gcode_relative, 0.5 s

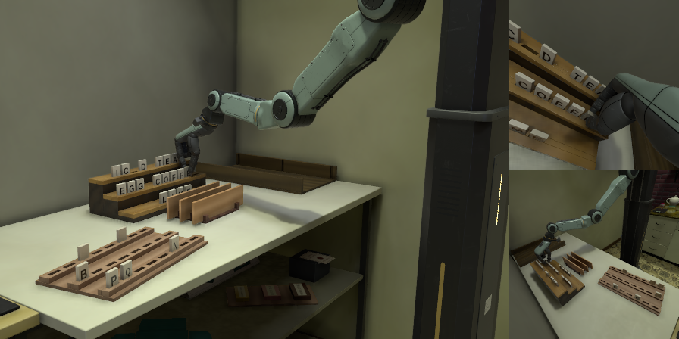R 837 -149 99, 3 0 -100, 100 -1 3, 0, tips 19 42 149, 22 67 151, 8 53 78, -13 51 69. Base. Camera -456 1198 477, 59 -78 -20, -80 -60 1

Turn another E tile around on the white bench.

G91 G1 X-1.3 Y3.0 Z17.0 A0.0 B0.0 C0.0 S8.9
M100 (thumb) 0.0 -7.0 0.2
M100 (index) -1.1 7.6 -0.8
M100 (middle) 0.0 -1.2 3.1
M100 (ring) 0.0 -0.2 5.0
